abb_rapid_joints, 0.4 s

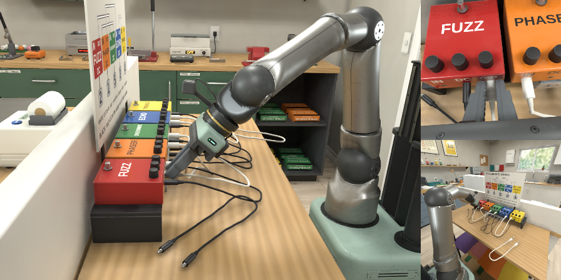R joints -34 10 2 101 -37 40 59, 554 267 92, 66 1 -75, 0 -100 0, 13. Torso joints 335. Camera 536 941 409, -7 -93 -35, -100 7 3
MoveAbsJ [-33.9,9.9,2.2,100.9,-37.4,39.9,58.8], vmax, fine, tool0;
g_MoveTo 12.6;
Set_torso [335.3];

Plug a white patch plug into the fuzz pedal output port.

MoveAbsJ [-33.8,8.8,2.8,99.9,-35.7,42.2,57.0], vmax, fine, tool0;
g_MoveTo 28.2;
